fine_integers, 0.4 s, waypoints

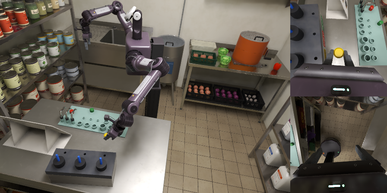R 484 -241 354, 0 0 -100, 0 -100 0, 110. L 235 662 195, 54 -18 -82, -32 -95 0, 32. Base. Camera 101 1407 1109, -8 -77 -63, -100 6 6
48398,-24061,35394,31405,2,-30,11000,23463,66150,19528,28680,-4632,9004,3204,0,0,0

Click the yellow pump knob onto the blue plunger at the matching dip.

48366,-24077,35397,31402,5,-17,11000,24542,77658,24548,29797,-796,9368,23,-22,-2,-1
